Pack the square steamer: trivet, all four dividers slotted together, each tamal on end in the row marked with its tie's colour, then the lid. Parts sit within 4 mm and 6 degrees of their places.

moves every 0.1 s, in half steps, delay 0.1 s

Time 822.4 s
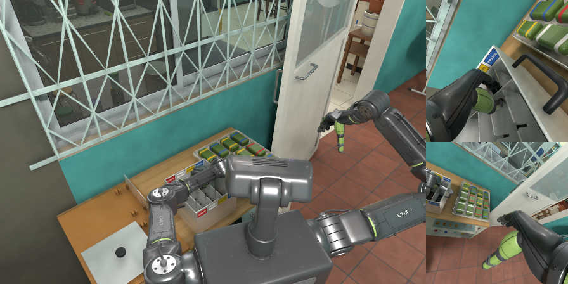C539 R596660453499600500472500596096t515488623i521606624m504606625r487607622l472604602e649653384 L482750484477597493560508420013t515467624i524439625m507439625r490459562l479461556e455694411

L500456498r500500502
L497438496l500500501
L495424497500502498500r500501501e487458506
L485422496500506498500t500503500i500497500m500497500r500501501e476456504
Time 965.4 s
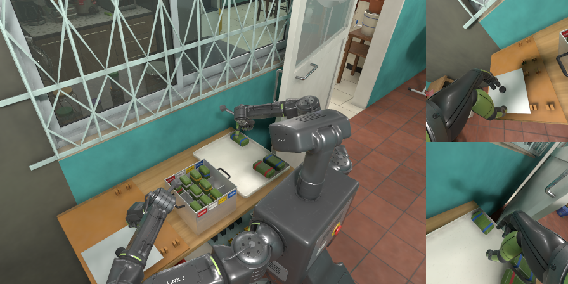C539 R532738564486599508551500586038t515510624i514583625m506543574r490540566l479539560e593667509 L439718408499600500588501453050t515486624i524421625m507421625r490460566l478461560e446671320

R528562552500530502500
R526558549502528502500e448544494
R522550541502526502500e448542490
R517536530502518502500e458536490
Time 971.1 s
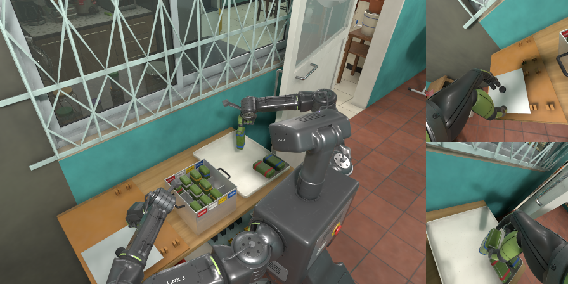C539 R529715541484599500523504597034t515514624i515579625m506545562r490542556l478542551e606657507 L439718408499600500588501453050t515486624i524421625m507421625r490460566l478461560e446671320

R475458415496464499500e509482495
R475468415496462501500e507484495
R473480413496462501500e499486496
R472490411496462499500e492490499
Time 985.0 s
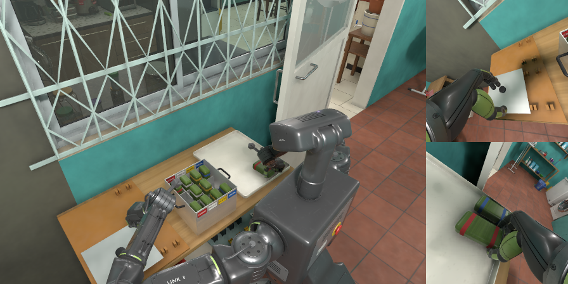C539 R567766519491599507573502568032t515514624i515579625m506543566r490540558l479540552e617680506 L439718408499600500588501453050t515486624i524421625m507421625r490460566l478461560e446671320

R502446498m500501498r500501499l500501499
R502426498
R499414496
R495410493500496500500m500501499r500501499e517468495 Le502500500
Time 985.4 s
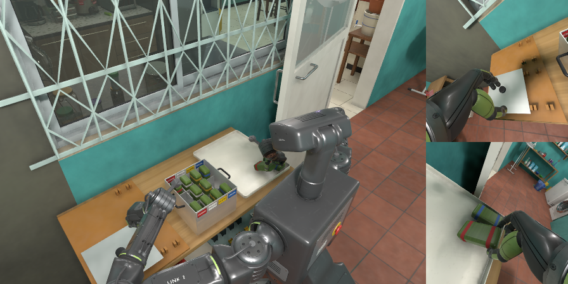C539 R567753519491599507573502568033t515514624i515579625m506544563r490541557l478541551e621677505 L439718408499600500588501453050t515486624i524421625m507421625r490460566l478461560e446671320

R484412486500490500500
R466418477500482500500
R449424469500476500500
R435432461500470500500
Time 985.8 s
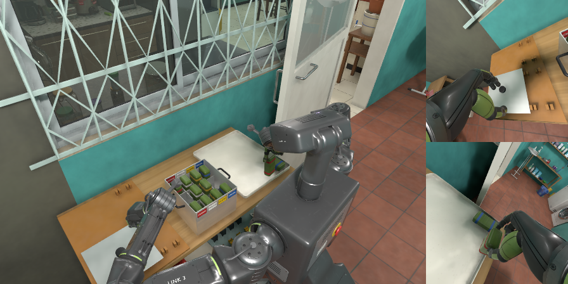C539 R562735516490599506566502575033t515514624i515579625m506545563r490542556l478541551e623671504 L439718408499600500588501453050t515486624i524421625m507421625r490460566l478461560e446671320

R427436457500466500500
R425436457500464498500e441464513
R425436457500464500500e438452507
R426436455500464500500e439430499
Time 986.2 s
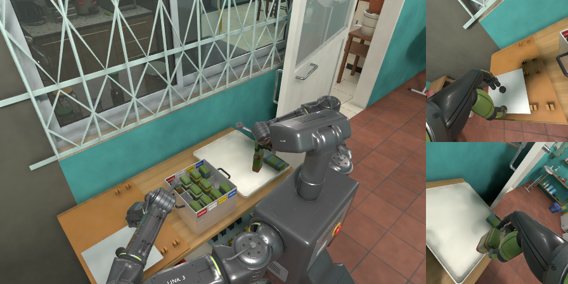C539 R546722507490599503545502589033t515514624i515579625m506545563r490542556l478541551e612665507 L439718408499600500588501453050t515486624i524421625m507421625r490460566l478461560e446671320

R428438454500464500500e440426491
R426444455500464500500e442444491
R424454455500464500500e440462491
R420468454500462500500e436474492
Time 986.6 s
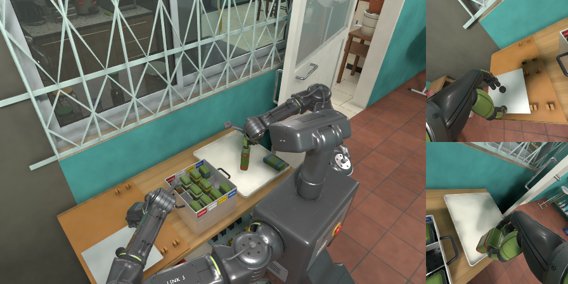C539 R530710497490599501519501598033t515514624i515579625m506545563r490542556l478541551e599651506 L439718408499600500588501453050t515486624i524421625m507421625r490460566l478461560e446670320

R418480452500462500500e434482490
R418490452500464500500e431488488
R417496450500464500500e431492486
R417498450500462500500e433496484
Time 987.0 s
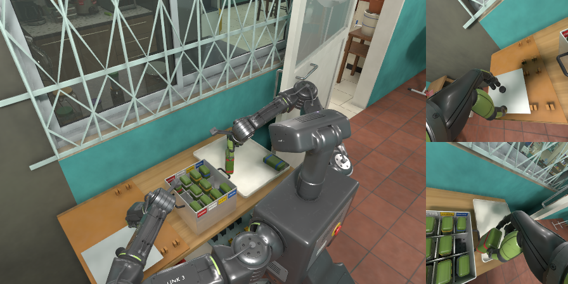C539 R512706486491600498491501600033t515514624i515579625m506545563r490542556l478541551e584646504 L439718408499600500588501453050t515486624i524421625m507421625r490460566l478461560e446671320

R417498450500462500500e436498481
R415498450498464500500e438500479
R415498450498464500500e439514483
R417496450500464502500
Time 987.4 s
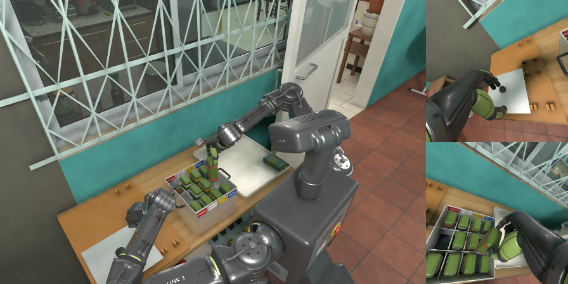C539 R493707475492600495464502593033t515514624i515579625m506545563r490542556l478541551e569646499 L439718408499600500588501453050t515486624i524421625m507421625r490460566l478461560e446671320

R420498452500464502500
R425498457500468500500
R433498462500474500500
R449496469500482502500
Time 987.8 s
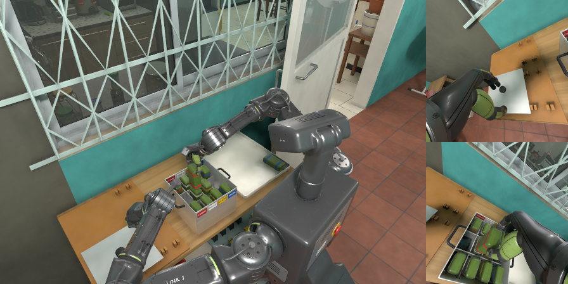C539 R475707464494600493442502581033t515514624i515579625m506545563r490542556l478541551e556649494 L439718408499600500588501453050t515486624i524421625m507421625r490460566l478461560e446670320

R464496477498490502500
R479496485
R491496491e488496490
R498496498e495494493
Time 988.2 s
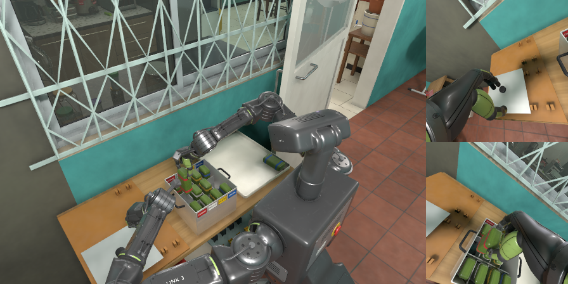C539 R468707459494600492436503577033t515514624i515579625m506545563r490542556l478541551e549651490 L439718408499600501588501453050t515486624i524421625m507421625r490460566l478461560e446670320

hold
hold
hold
hold
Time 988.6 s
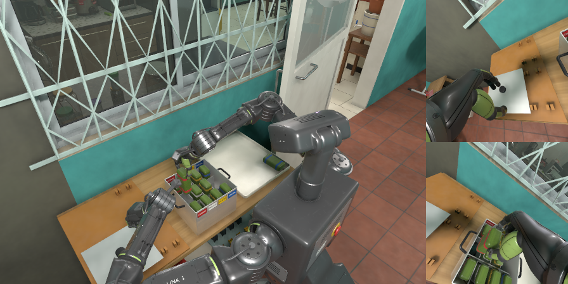C539 R467707459494600492437502577033t515514624i515579625m506545563r490542556l478541551e549650489 L439718408499600501588501453050t515486624i524421625m507421625r490460566l478461560e446671320

hold
R506498501
hold
hold
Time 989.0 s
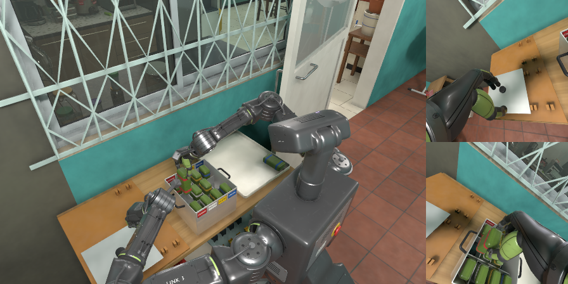C539 R468707459494599492437502577033t515514624i515579625m506545563r490542556l478541551e549650490 L439718408499600501588501453050t515486624i524421625m507421625r490460566l478461560e446671320

hold
R502504500
R502514500500502502500
R502528500499502504500
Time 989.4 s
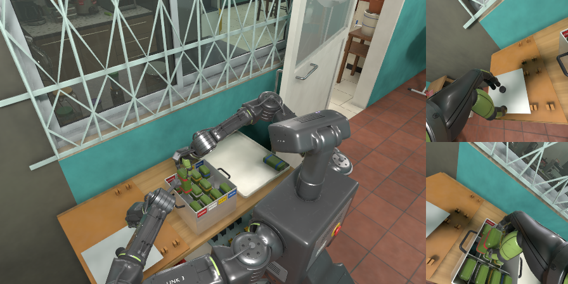C539 R468708460494599492437502577033t515514624i515579625m506545563r490542556l478541551e549650490 L439718408499600501588501453050t515486624i524421625m507421625r490460566l478461560e446671320

R502540502499502504500
R502554502
R502564500500502502500e488530500
R502570498
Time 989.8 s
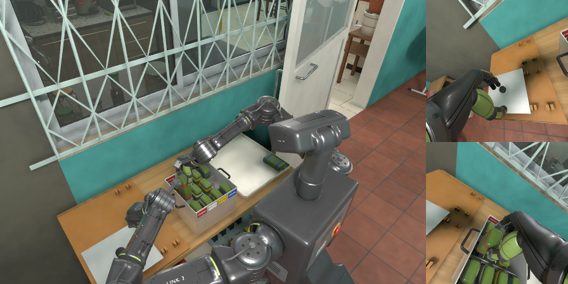C539 R468719460492599491438502578033t515514624i515579625m506545563r490542556l478541551e548656491 L439718408499600501588501453050t515486624i524421625m507421625r490460566l478461560e446671320

R502570500
R504564499
R504554501
R502540500
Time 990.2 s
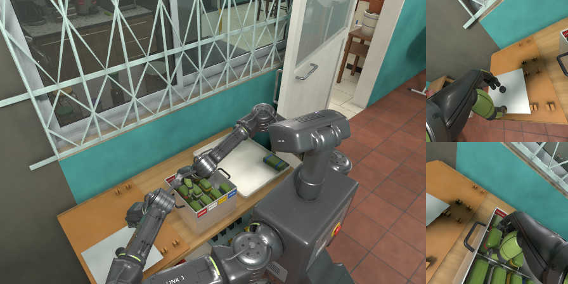C539 R468734459491599491438501579033t515514624i515579625m506545563r490542556l478541551e546664491 L439718408499600501588501453050t515486624i524421625m507421625r490460566l478461560e446671320

R502528500
R502514500e495504497
R502508500t501506500i500493500r500501499
Rt500502500i500498500r500501500
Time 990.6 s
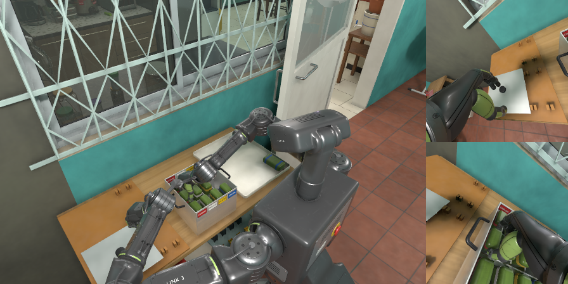C539 R468740459491599491438501579033t515514624i515579625m506545563r490542556l478541551e545668491 L439718408499600501588501453050t515486624i524421625m507421625r490460566l478461560e446670320

Rt500499500i500501500r500499500
Rt500497500i500503500r500499500
Rt500497500i500503500
hold
Rm500499502r500500502l500499501
Rm500499506l500499503
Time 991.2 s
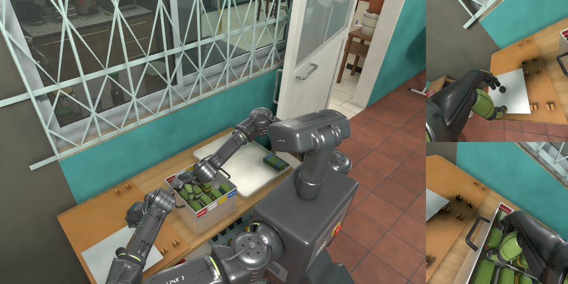C539 R468740459491599491438501579038t515511624i515583626m506545563r490542556l478541551e544668490 L439718408499600501588501453050t515486624i524421625m507421625r490460566l478461560e446670320

Rm500499507r500499506l500499503
Rm500500506
Rm500500505r500500502l501499505
Rm500500504r500500502
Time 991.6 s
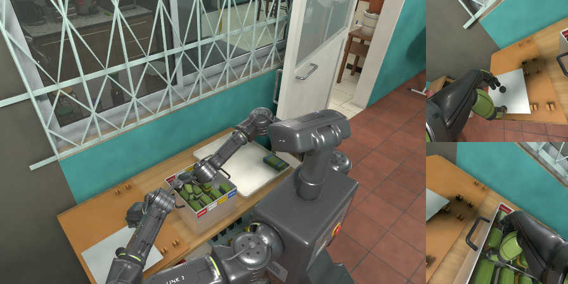C539 R468740459491599491438501579038t515510624i515583626m506544570r490541562l478540554e544668490 L439718408499600501588501453050t515486624i524421625m507421625r490460566l478461560e446670320

R504492501
R504484501r500500502l500500502
R504468501m500500501r500500502
R509458503500502500500
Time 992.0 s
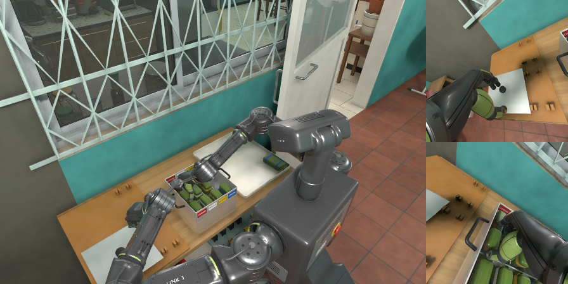C539 R468739459491599491438501579038t515510624i515583626m506544573r490541564l479539559e545667491 L439718408499600501588501453050t515486624i524421625m507421625r490460566l478461560e446670320

R524452512500508500500r500500502
R540454524500514500500e531470519
R562464537498520500500e544470526
R578476547498526500500
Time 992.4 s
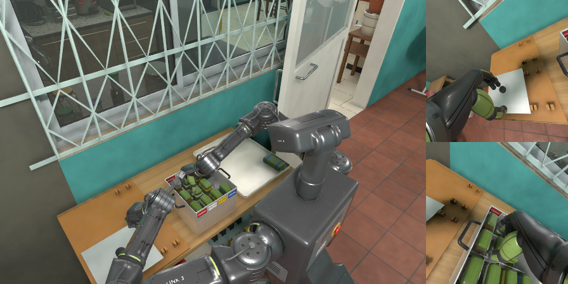C539 R472730462491599492443501582038t515510624i515583626m506544574r490541566l479539559e549662493 L439718408499600501588501453050t515486624i524421625m507421625r490460566l478461560e446670320

R587488553500528500500
R591492555500530500500
R594496556500532500500e567492528
R594498556500532498500
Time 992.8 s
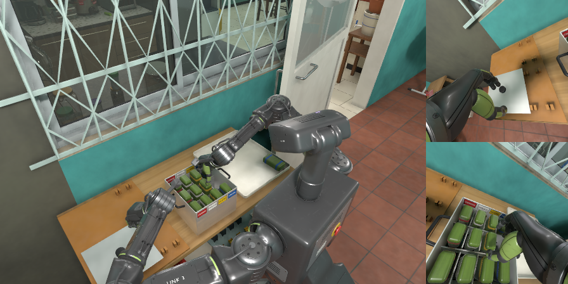C539 R490726473489599493461502592038t515510624i515583626m506544574r490541566l479539559e563659501 L439718408499600501588501453050t515486624i524421625m507421625r490460566l478461560e446671320

R593500555500530498500
R593500555500530500500
R593500555500532500500e581498516
R593500555500532498500
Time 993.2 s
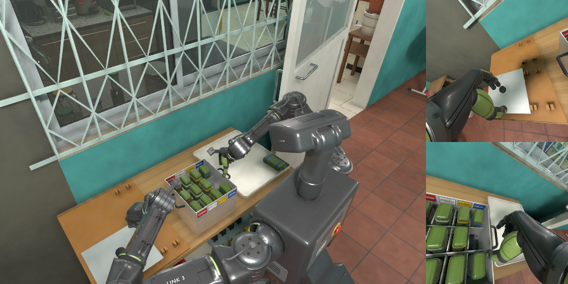C539 R509726486488599496483502599038t515510624i515583626m506544574r490541566l479539559e580659507 L439718408499600501588501453050t515486624i524421625m507421625r490460566l478461560e446671320

R593498553500530498500
R591498553500530500500
R591500555502532500500
R593500555500532498500e588510491
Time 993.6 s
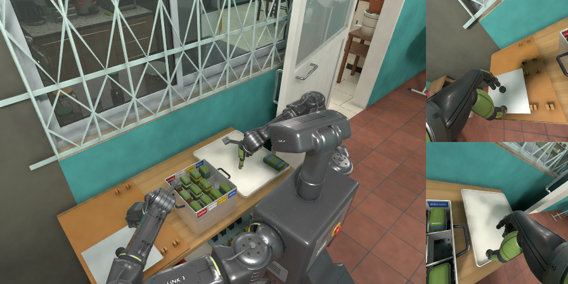C539 R529726498487599499507502600038t515510624i515583626m506544574r490541566l479539559e599661508 L439718408499600501588501453050t515486624i524421625m507421625r490460566l478461560e446671320

R591502553500530498500e589512486
R586508549500530500500e580514482
R582520546500530500500
R573530543500528500500
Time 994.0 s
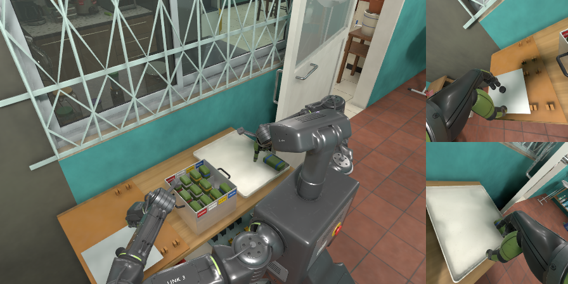C539 R548727510488599501530502596038t515510624i515583626m506544574r490541566l479539559e618664506 L439718408499600501588501453050t515486624i524421625m507421625r490460566l478461560e446671320

R566542536500528498500
R560552533502526498500
R555558532502526500500
R555558532500526500500
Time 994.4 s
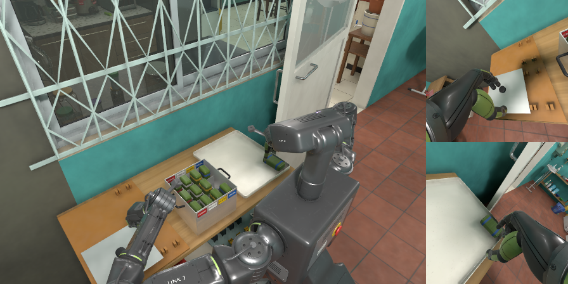C539 R563736519489599504549502587038t515510624i515583626m506544574r490541566l479539559e629669502 L439718408499600500588501453050t515486624i524421625m507421625r490460566l478461560e446671320

R555558532500526500500
R553558532500524500500
R549552531500522500500
R544546526500520500500
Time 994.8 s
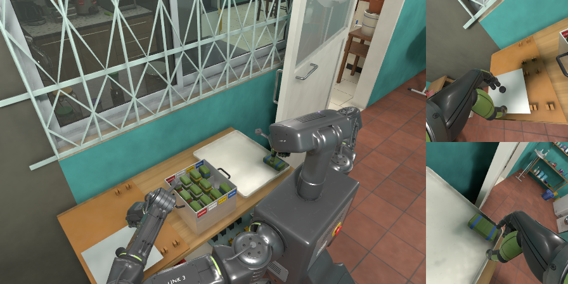C539 R574750526490599505565502576038t515510624i515583626m506544574r490541566l479539559e633674500 L439718408499600500588501453050t515486624i524421625m507421625r490460566l478461560e446671320

R533532519502516500500
R522520511502510500500
R509508505
R502500502500502500500
